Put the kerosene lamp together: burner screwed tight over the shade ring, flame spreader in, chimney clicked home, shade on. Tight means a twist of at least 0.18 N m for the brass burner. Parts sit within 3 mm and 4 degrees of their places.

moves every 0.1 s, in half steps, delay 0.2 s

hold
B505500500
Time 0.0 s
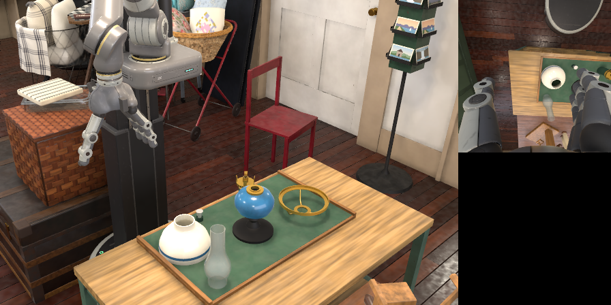C529 R431654532500600500575500566152t500408676i530590678m500590678r470590678e423538619

B514500500
B522500500
B519500500
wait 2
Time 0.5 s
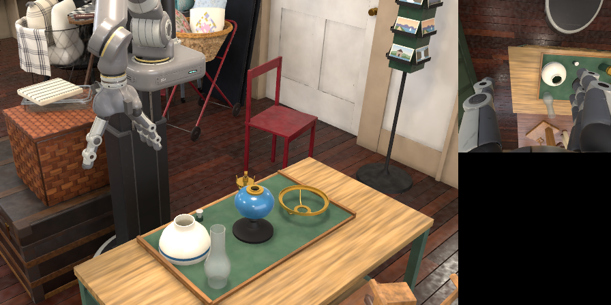C529 R435654527500600500575500566152t500408676i530590678m500590678r470590678e426538615

hold
hold
hold
hold
hold
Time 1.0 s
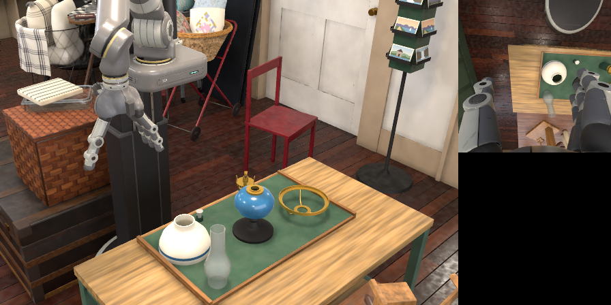C529 R436654526500600500575500566152t500408676i530590678m500590678r470590678e428538614

hold
hold
hold
Rt500499499i500501499m500501499r500501499
Rt500493496i500507496m500507496r500507496
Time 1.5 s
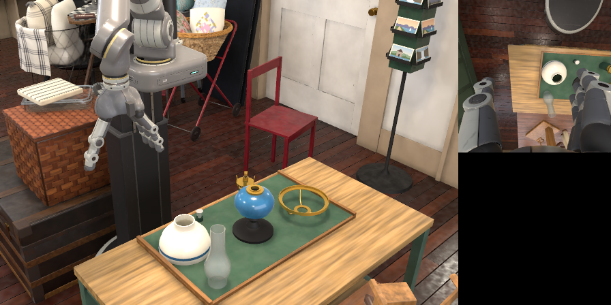C529 R436654526500600500575500566152t500408676i530590678m500590678r470590678e428538614

Rt500483489i500517490m500517490r500517490
Rt500476483i500524485m500524485r500524485
Rt500478483i500522486m500522486r500522486
Ri500514490m500514490r500514490
hold
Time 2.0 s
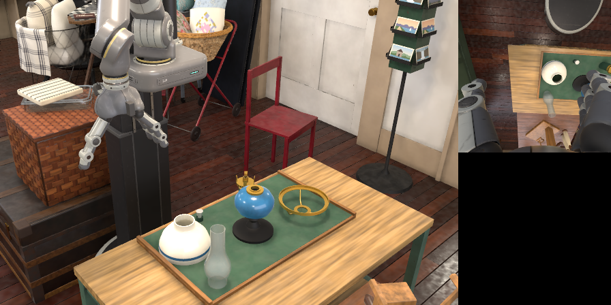C529 R436654527500600500575500566152t500391665i530609667m500609667r470609667e428538614

hold
hold
R532506513500506500500
R566514527500512500500
R591516535500514500500
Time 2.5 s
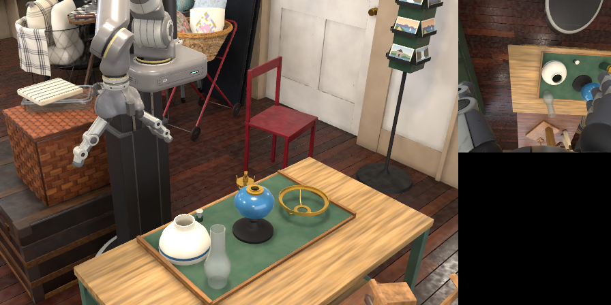C529 R436654527500600500575500566152t500380656i530618660m500618660r470618660e428538614

R596518538500514500500
R596520538500514500500
R596522538500514500500
R597522536500514500500
R598522538500514500500
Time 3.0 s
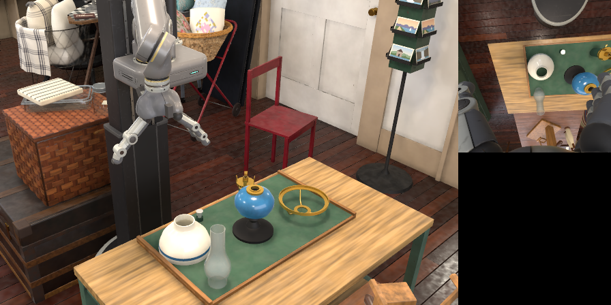C529 R461659537500600500584500555152t500380656i530618660m500618660r470618660e437536616

R597522539501514498500
R596522538501514498500
R596526538500514500500
R596526538498514499500
R596526538498514499500
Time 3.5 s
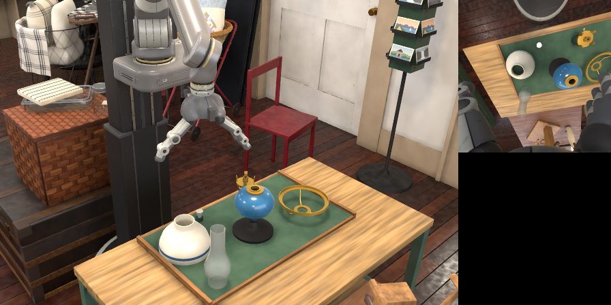C529 R488665547500600500591500542152t500380656i530618660m500618660r470618660e449537617

R594526537500514500500
R594528537501514498500
R595530535500514497500
R594530537498514499500
R594530537500512500500
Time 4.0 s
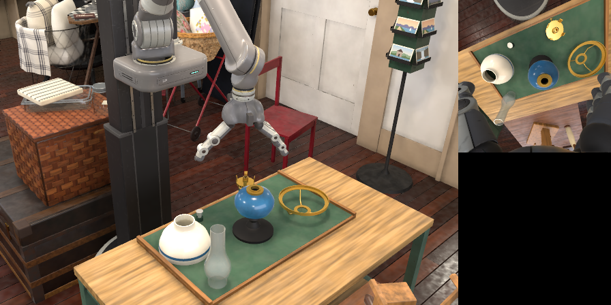C529 R514673558500600500596500529152t500380656i530618660m500618660r470618660e463541616

R594534537501508498500
R592538536500506497500
R589540536
R589542536
R588548535
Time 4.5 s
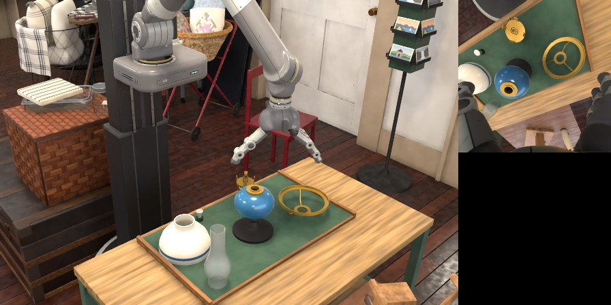C529 R540683568500600500598500519152t500380656i530618660m500618660r470618660e479549616

R583554532
R568564526
R552572520
R529568511
R508554503
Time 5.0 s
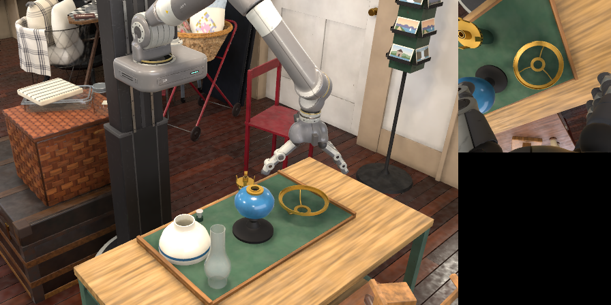C529 R562698576500600500598500519152t500380656i530618660m500618660r470618660e496563616

R497534500
R498520499
R500510500
hold
hold
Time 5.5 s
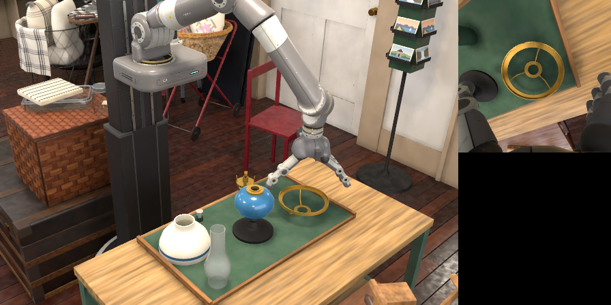C529 R564709577500600500598500520152t500380656i530618660m500618660r470618660e501572614

hold
hold
R499526502t500505505i500495503m500495503r500495503
R499550502t500513511i500487508m500487508r500487508
R499552502t500514512i500487509m500487509r500487509
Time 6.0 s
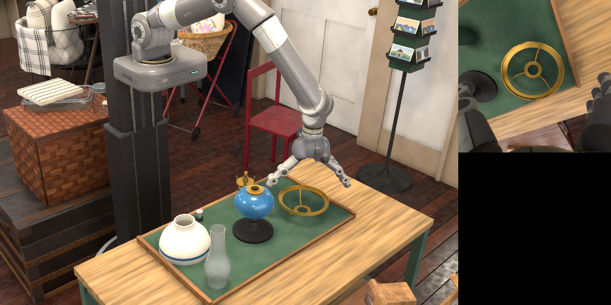C529 R564710577501600500598499520152t500380656i530618660m500618660r470618660e501572614

R500538500t500515511i500489508m500489508r500489508
R499526502t500514510i500487509m500487509r500487509
R499516502t500515509i500487508m500487508r500487508
Rt500514506i500486507m500486507r500486507
Rt500514504i500487504m500487504r500487504
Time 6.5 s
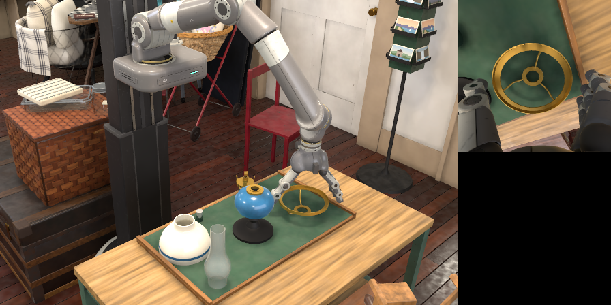C529 R564721578500600500598500520152t500398671i530601672m500601672r470601672e504580612

Rt500501500i500489502m500489502r500489502
Rt500489495i500493501m500496501r500493501
Rt500487494i500494500m500499501r500494500
Rt500495498i500498500m500498501r500498500
Rt500510505i500493501m500490501r500493501
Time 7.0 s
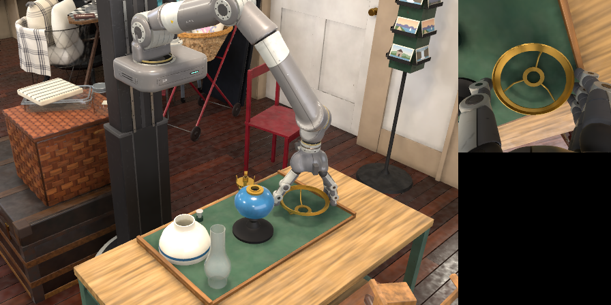C529 R564721578500600500598500520152t500403673i530583678m500586678r470583678e505580612

Rt500519509i500491502m500486502r500491502
Rt500522510i500489502m500486502r500488502
Ri500491501m500487502
R501498498t500519507m500486502r500491501
R501478498
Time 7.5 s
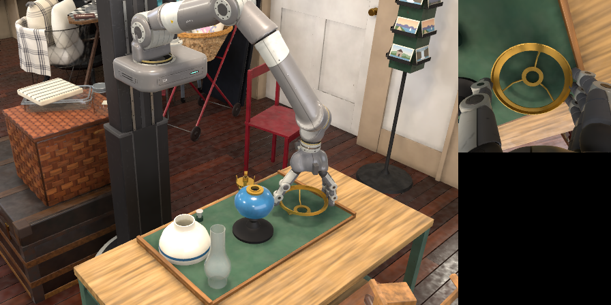C529 R564721578500600500598500520152t500404674i530576679m500581678r470577679e505580612

R500452500500502500500
R497420500500504500500t500518507
R496402499502504501500
R489394492502506501500
R478398487502506501500
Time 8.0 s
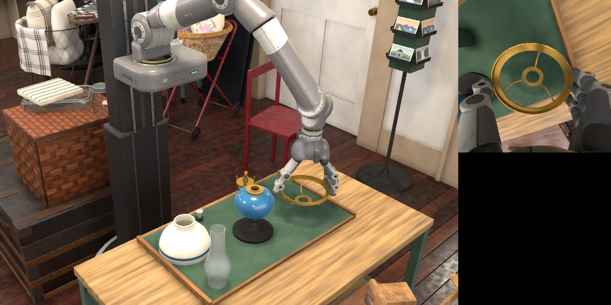C529 R564708578501600500598500518152t500405674i530576679m500581677r470577678e502573614

R463406476500506500500
R448416466500506500500
R435430457502506501500
R425446450502506501500
R419462445500506503500
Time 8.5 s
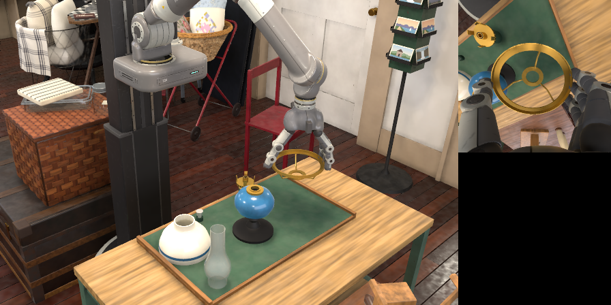C529 R554683571501600499599499512152t500404674i530576679m500581677r470576678e490556617

R416474443500506503500t500517506m500486503
R413488443502506501500
R417500444500506500500
R435512457500506500500
R460520474
